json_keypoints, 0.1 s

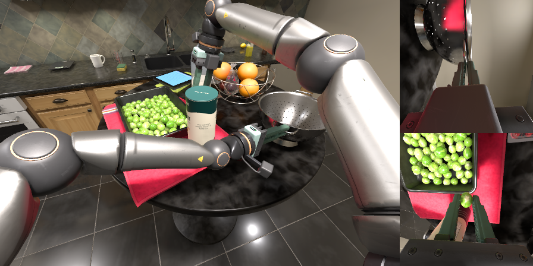R 585 -188 161, 3 22 -98, 7 -97 -22, 22. L 380 -368 121, 16 -98 -8, 5 -8 100, 5. Camera 120 -28 416, 72 -25 -65, -33 -94 0
{"right": {"points": [582.0, -214.5, 277.8, 583.8, -167.7, 165.4, 586.6, -208.6, 156.2]}, "left": {"points": [361.2, -250.0, 131.0, 380.6, -369.1, 133.6, 379.4, -367.2, 108.6]}}

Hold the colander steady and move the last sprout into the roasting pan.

{"right": {"points": [590.4, -185.7, 272.5, 598.5, -138.7, 160.5, 594.4, -178.2, 151.0]}, "left": {"points": [360.9, -250.1, 131.4, 380.4, -369.0, 131.2, 379.4, -367.4, 111.3]}}
